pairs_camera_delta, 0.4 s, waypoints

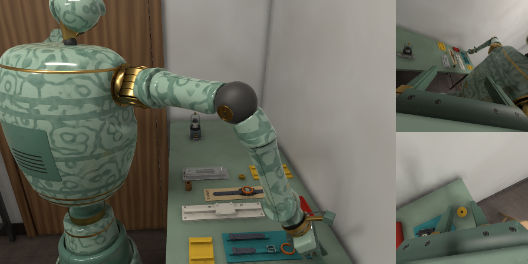R 333 337 812, 60 76 24, -19 43 -88, 40. L -443 -302 1278, 80 49 -33, -39 1 -92, 110. Base. Camera 1499, 0 -90 -43

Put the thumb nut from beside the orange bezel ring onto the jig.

R: position x=-3 y=+10 z=+11 rotation rx=-0.2 ry=-0.4 rz=+0.6 | L: position x=-1 y=+0 z=-1 rotation rx=+0.1 ry=-0.1 rz=-0.1
